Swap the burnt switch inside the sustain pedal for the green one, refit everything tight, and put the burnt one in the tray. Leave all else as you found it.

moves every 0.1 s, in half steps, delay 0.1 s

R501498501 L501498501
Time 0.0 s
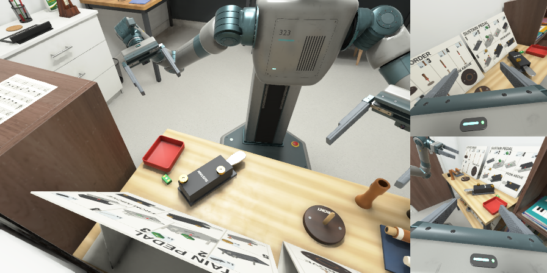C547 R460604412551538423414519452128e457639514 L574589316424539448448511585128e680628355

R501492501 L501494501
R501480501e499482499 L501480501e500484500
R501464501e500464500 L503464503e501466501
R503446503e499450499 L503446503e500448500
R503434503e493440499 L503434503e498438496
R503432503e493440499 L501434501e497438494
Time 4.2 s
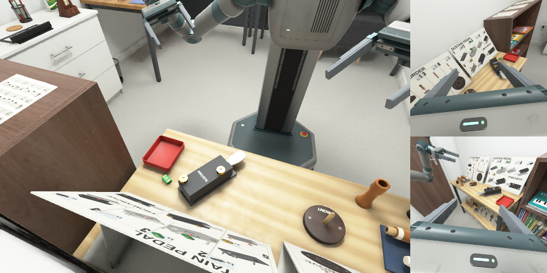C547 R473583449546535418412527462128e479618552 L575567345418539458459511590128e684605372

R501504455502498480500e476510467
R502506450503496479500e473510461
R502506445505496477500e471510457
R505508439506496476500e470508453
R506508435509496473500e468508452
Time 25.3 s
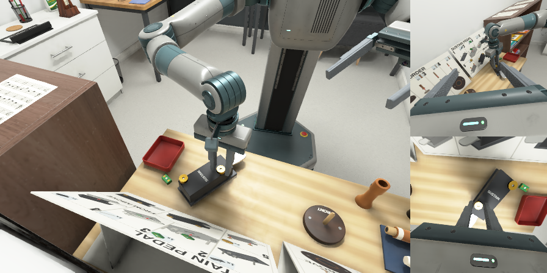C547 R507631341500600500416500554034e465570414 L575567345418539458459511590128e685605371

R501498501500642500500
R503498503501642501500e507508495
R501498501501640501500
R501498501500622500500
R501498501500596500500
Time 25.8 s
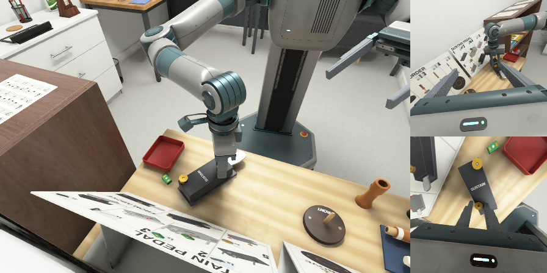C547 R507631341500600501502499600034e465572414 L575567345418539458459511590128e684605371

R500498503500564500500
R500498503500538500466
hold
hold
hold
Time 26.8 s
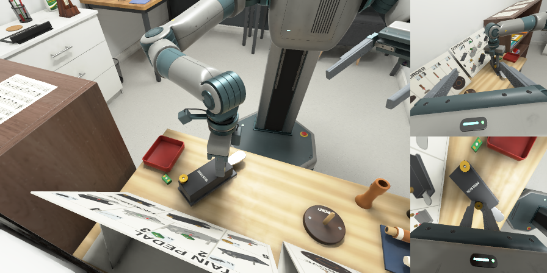C547 R507631341500600500512500599024e465573414 L575567345418539458459511590128e684605371

R500498503500364500500
R500498503500364500500
R500498503500364500500
R501498501500364500500
R501498501500362500500
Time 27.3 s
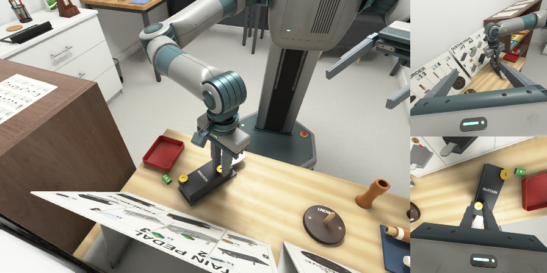C547 R507631341500600500418499557024e465570414 L575567345418539458459511590128e684605371

R501498501500362500500
R501498501500362500500
R501498501500362500500
R501498501500362500500
R501498501500362500500
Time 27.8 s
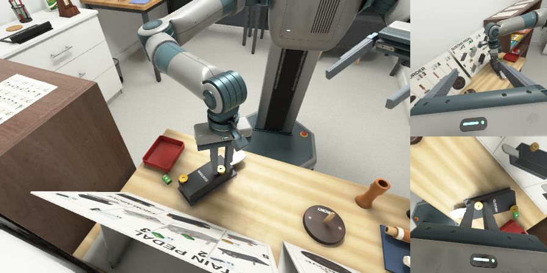C547 R507631341499600500408499461024e464567414 L575567345418539458459511590128e684605371

R501498501500362500500
R501498501500362500500
R501498501500362500500
R501498501500362500500
R501498501500362500500
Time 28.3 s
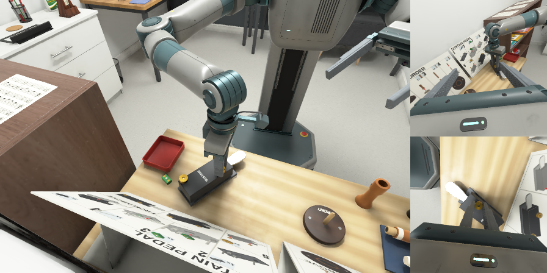C547 R507631341500600499474499403024e464566414 L575567345418539458459511590128e684605371

R501498501501362499500
R501498501501364499500
R501498501500364500500
R501498501500362500500
R501498501500362500500
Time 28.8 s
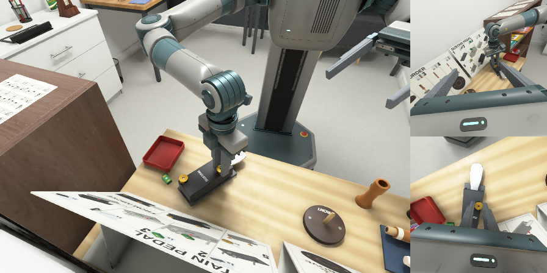C547 R507631341500600500575499434024e463564414 L575567345418539458459511590128e684605371

R501498501500362500500
R501498501500368500500
R501498501500402500500
R501498501500446500500
hold
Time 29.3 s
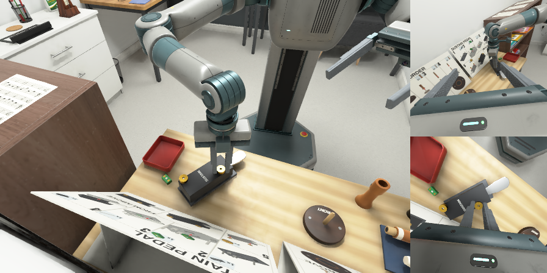C547 R507631341501600500600499508024e464563414 L575567345418539458459511590128e684605371

hold
hold
hold
R500498503500500500510
hold
hold
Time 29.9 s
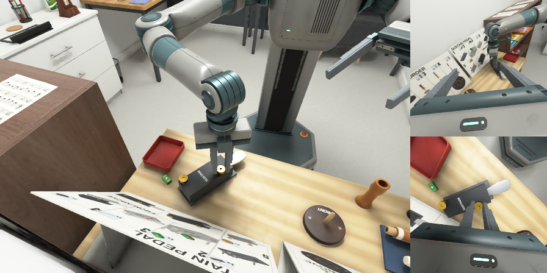C547 R507631341501600500599499511026e464563414 L575567345418539458459511590128e684605371

hold
R501498501500520500500
R501498501500564500500
R501498501500606500500e504500496
R500498503500630500500
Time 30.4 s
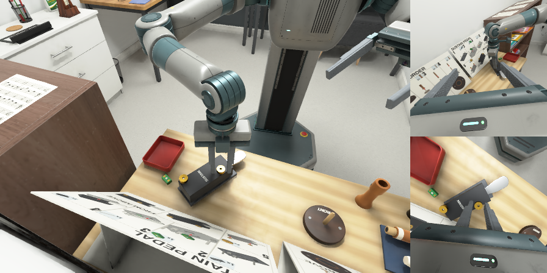C547 R507631341501600500598499481034e464563414 L575567345418539458459511590128e684605371

R500498503500638500500
R500498503500642500500
R501498501500642500500
R500498500500642500500
R500498500500642500500
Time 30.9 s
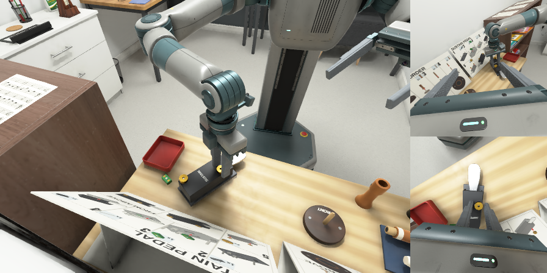C547 R507631341501600500535500406034e463564414 L575567345418539458459511590128e684605371

R500498503500642500500
R500498503500642500500
R500498503500642500500
R501498501500642500500
R501498501501642501500
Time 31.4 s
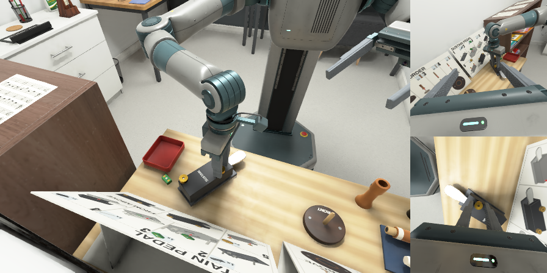C547 R507631341500600500437500422034e464566414 L575567345418539458459511590128e684605371

R501498501501642501500
R500498503500642500500
R500498503499642501500
R500498503499642501500
R501498501500642500500
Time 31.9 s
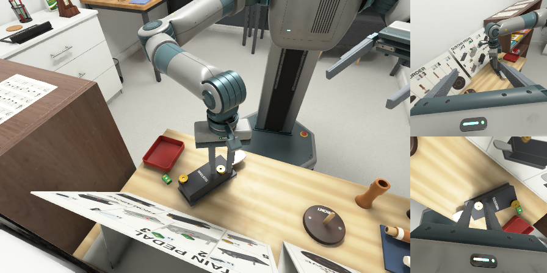C547 R507631341500600500401500515034e464569414 L575567345418539458459511590128e684605371

R501498501500642500500e506510497
R499498501500642500500
R499498501500642500500
R500498503500642500500
R501498501501642501500
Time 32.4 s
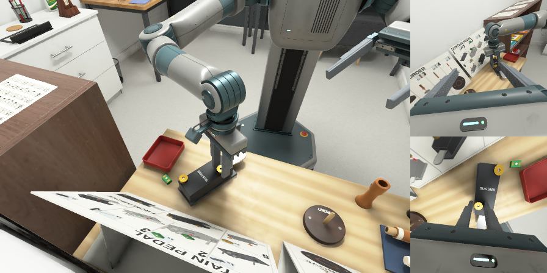C547 R507631341500600500463500593034e465571414 L575567345418539458459511590128e685605371

R501498501501632501500
R501498501500610500500
R500498503500580500500
R500498503500550500500
R500498503500526500466
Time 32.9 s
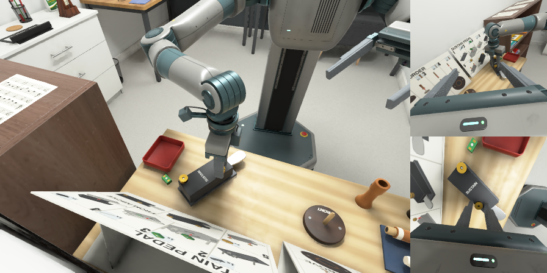C547 R507631341500600500536500593034e465574414 L575567345418539458459511590128e685605371

R501498501500512500500
R501498501
hold
R501498501500480500500
R501498501500440500500
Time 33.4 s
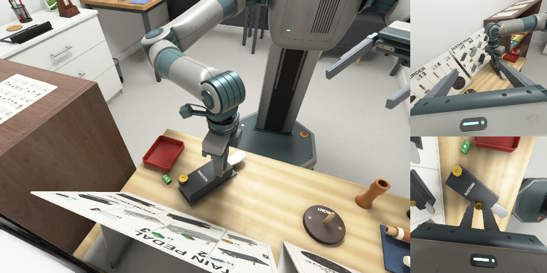C547 R507631341500600500538500592024e465574414 L575567345418539458459511590128e684605371

R501498501500402500500
R501498501500380500500
R501498501500372500500
R501498501500368500500
R501498501500368500500
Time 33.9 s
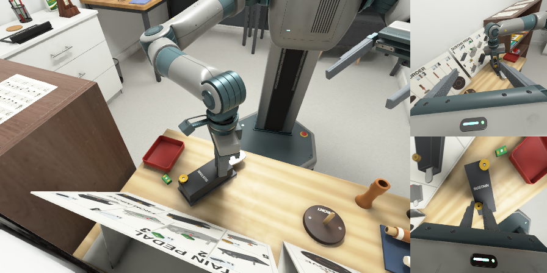C547 R507631341500600500459500591024e465571414 L575567345418539458459511590128e684605371

R500498503500368500500
R500498503500368500500
R500498503500368500500
R500498503500368500500
R501498501500368500500
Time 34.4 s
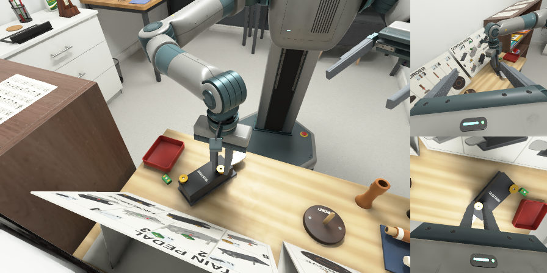C547 R507631341500600500404500527024e465569414 L575567345418539458459511590128e685605371

R501498501500368500500
R501498501500370500500
R500498503500370500500
R500498503500368500500
R500498503500368500500
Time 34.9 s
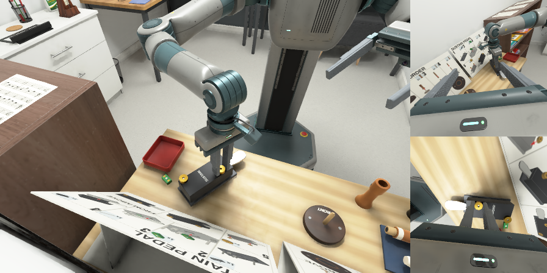C547 R507631341500600500429500430024e464567414 L575567345418539458459511590128e685605371

R500498503500368500500
R501498501500368500500
R501498501500368500500
R501498501500368500500
R501498501500368500500
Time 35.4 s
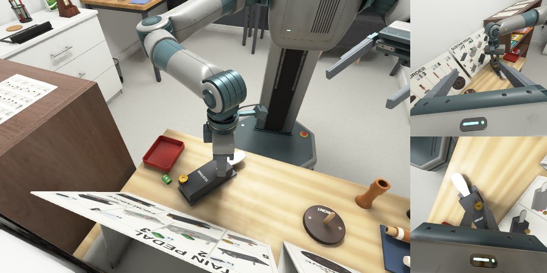C547 R507631341500600500518500402024e464565414 L575567345418539458459511590128e685605371

R500498503500388500500
R500496503500428500500
R499492501
R500486500
R501480501
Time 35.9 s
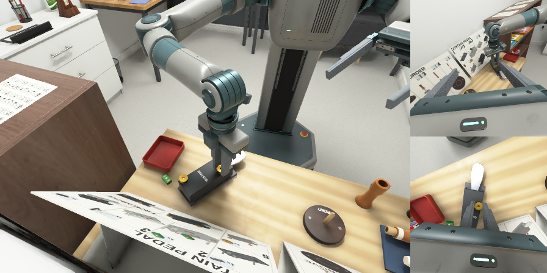C547 R507631341500600500563500422024e463564414 L575567345418539458459511590128e684605371

R501478501
R501478501
hold
hold
hold
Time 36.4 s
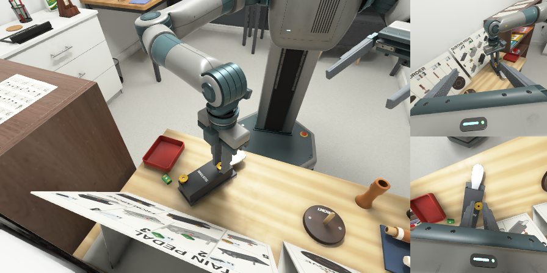C547 R507627341500600500563500423024e463562414 L575567345418539458459511590128e685605371

hold
R500498503
hold
R499500504
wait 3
R500492503500518500500e501494499
R496484507500540500500e497492503
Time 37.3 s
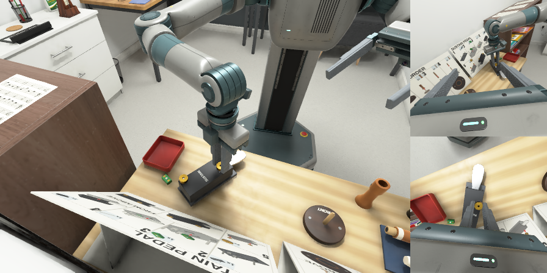C547 R507627341500600500563500422024e463562414 L575567345418539458459511590128e685605371

R483482525500572500500e484490515
R468486547500598500500
R453492566501620499500
R447496576501630499500
R447508579501636499500
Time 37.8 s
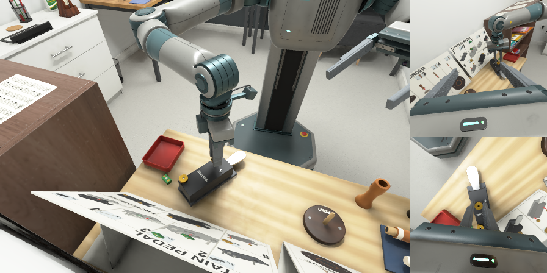C547 R501625349500600499506499400024e455561423 L575567345418539458459511590128e684605371

R452522570500636500500
R465550552500636500500
R477574533501630499500
R488582519501608499500
R495574509501582501500
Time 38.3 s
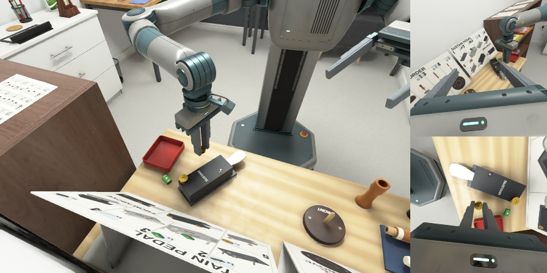C547 R493634360501600500421500439024e449568433 L575567345418539458459511590128e684605371

R500558506499550501500
R503542503499524501500
R501522501
hold
hold
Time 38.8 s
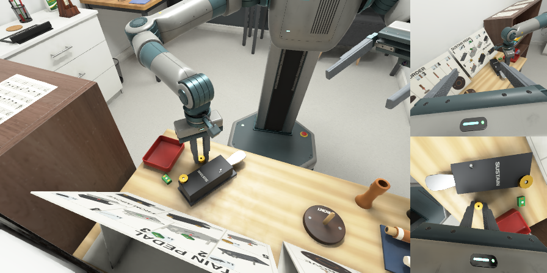C547 R492645361500600500406500465024e449573434 L575567345418539458459511590128e684605371

R501500501
hold
hold
R501500501500500500511
hold
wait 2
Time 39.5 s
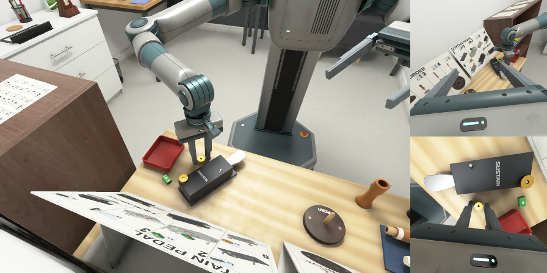C547 R492645361500600500406500465035e449573434 L575567345418539458459511590128e684605371

R501486501500504500500
R501468501500508500500
R501448501500530500500
R501432501500566500500e498472496
R499426499500600500504e501466490
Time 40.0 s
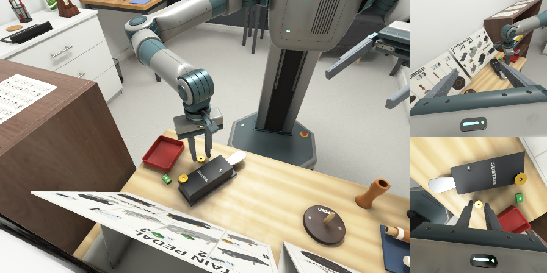C547 R492638361500600500402500481035e449570434 L575567345418539458459511590128e684605371

R497424494500620500500
R492434485500630500500
R487448469500634500500
R481466455500636500500
R474480443501636501500
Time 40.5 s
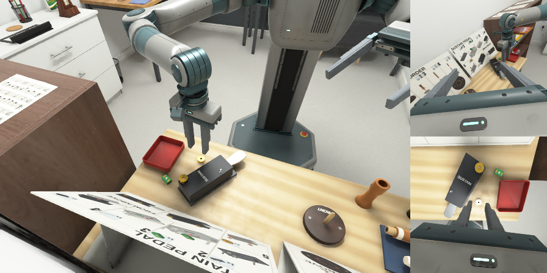C547 R491626357500600499419501559039e449565432 L575567345418539458459511590128e684605371

R469490433501636501500
R467494429500636500500
R467496429499632501500
R467498432499628501500
R473498440500610503500
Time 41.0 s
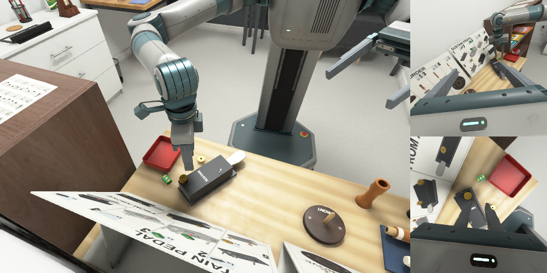C547 R484625341501600501514499599039e457566421 L575567345418539458459511590128e684605371

R480498454499586501500
R487498469499556501500
R492498485499530501500
hold
hold
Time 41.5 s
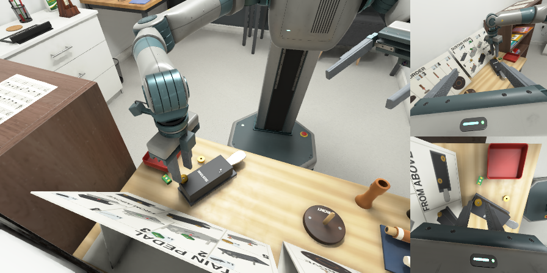C547 R481625334500600501553499585039e461565417 L575567345418539458459511590128e684605371

hold
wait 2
R500506503499512501500
R500516503499522501500
R502526504499526501500
R500532503500522500500
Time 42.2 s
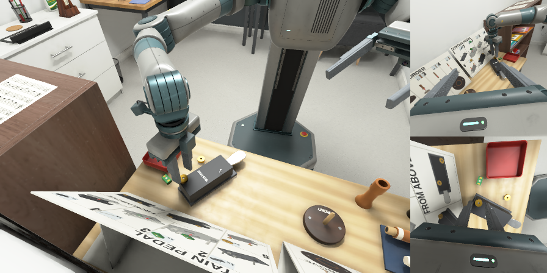C547 R481627334500600500559500580039e461567417 L575567345418539458459511590128e684605371

R500530503
R501524501
R501512501
hold
hold
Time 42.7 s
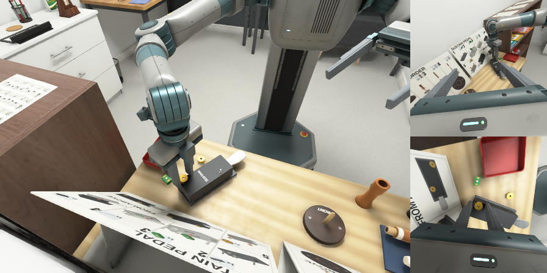C547 R481632334500600500565500576039e462569417 L575567345418539458459511590128e684605371

R500498503499500501461
hold
hold
hold
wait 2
R501498501500456500500
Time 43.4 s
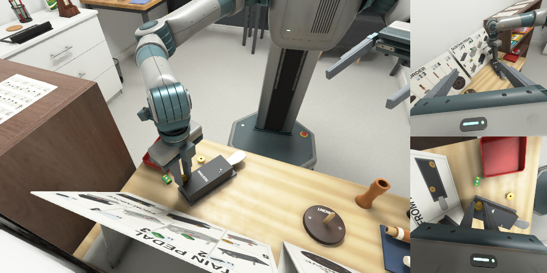C547 R481632334499600500565501576023e461569417 L575567345418539458459511590128e684605371

R501498501500410500500
R501498501500378500500
R501498501500366500500
R503498503500364500500
R503498503500362500500
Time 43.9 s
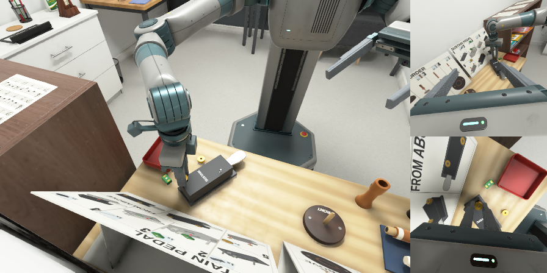C547 R481632334500600500502500600023e461568417 L575567345418539458459511590128e684605371

R503498503500362500500
R502498504501362499500
R502498504501362499500
R502498504501362499500
R502498504501362499500
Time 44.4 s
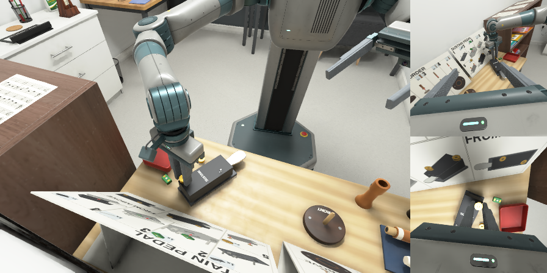C547 R481632334500600500411500546023e461566417 L575567345418539458459511590128e684605371

R502498504500362500500
R502498504500364500500
R502498504500364500500
R502498504501362499500
R500498506501362499500
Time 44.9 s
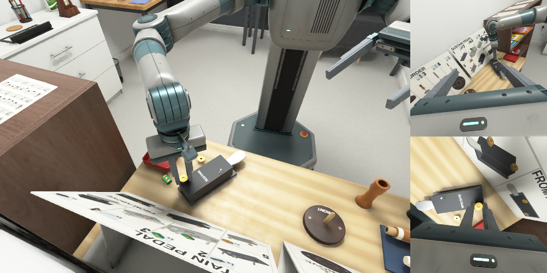C547 R481632334500600500413500450023e461565417 L575567345418539458459511590128e684605371

R500498506501362499500
R499498504500362500500
R499498504500362500500
R499498504500362500500
R499498504501364501500
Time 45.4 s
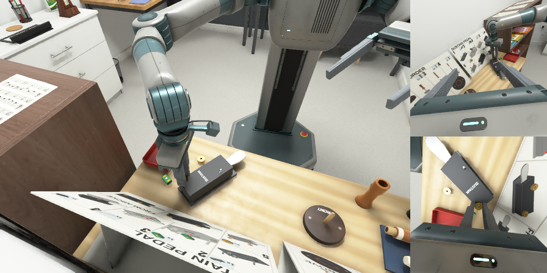C547 R481632334500600500497500400023e460564417 L575567345418539458459511590128e685605371

R499498504501364501500
R500498503501364501500
R500498503500362500500
R500498503500362500500
R499498501500370500500
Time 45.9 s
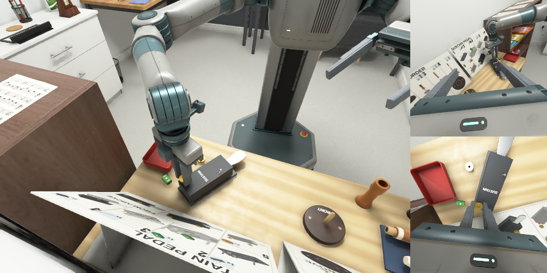C547 R481632334500600500582500443023e460563417 L575567345418539458459511590128e684605371

R499498501500406500500
hold
hold
hold
hold
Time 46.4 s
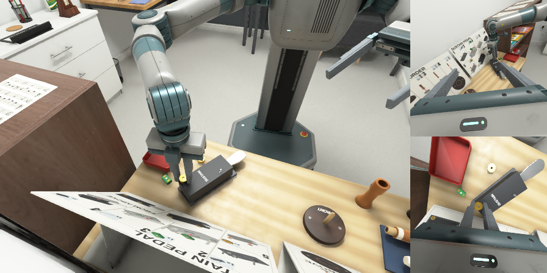C547 R481632334500600500598500481023e460562417 L575567345418539458459511590128e684605371

hold
R500498503500500500510
hold
hold
R501498501
R501498501499526501500
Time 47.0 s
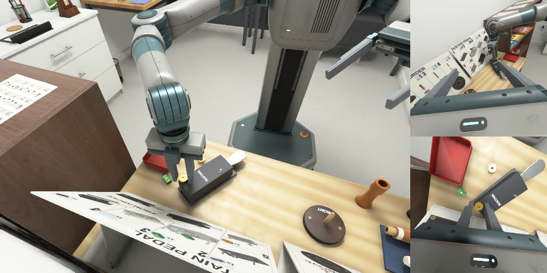C547 R481632334500600500598500481033e460562417 L575567345418539458459511590128e684605371

R501498501499570501500e505496491
R501498501500610500500
R501496501500632500500
R501496501500638500500
R501498501500640500500
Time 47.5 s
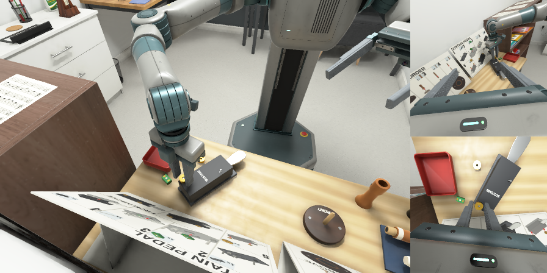C547 R481632334500600500569501428033e461562417 L575567345418539458459511590128e684605371

R501498501500642500500
R503498503500642500500
R503498503500642500500
R501498501500642500500
R500498503500642500500
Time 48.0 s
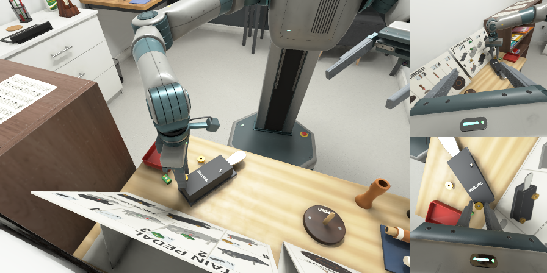C547 R481632334500600501473501404033e461563417 L575567345418539458459511590128e684605371

R500498503500642500500
R501498501499642501500
R501498501499642501500
R501498501500642500500
R500498503500642500500
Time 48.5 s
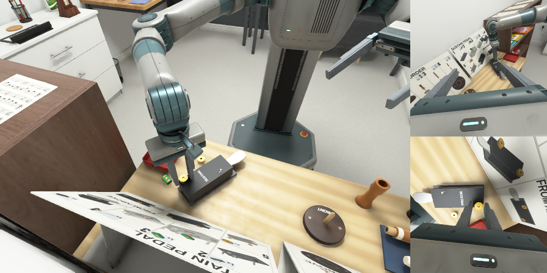C547 R481632334500600500406500465033e460565417 L575567345418539458459511590128e684605371

R500498503500642500500
R501498501500642500500
R501498501500642500500
R501498501500642500500
R501496501500642500500
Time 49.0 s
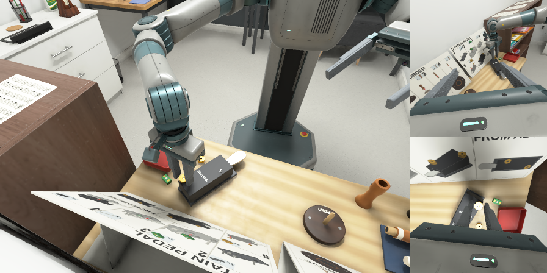C547 R481632334501600500429501571033e460567418 L575567345418539458459511590128e684605371

R501496501500644500500
R500498503501644501500
R500498503501642501500
R501498501500628500500e507504493
R501498501500606500500
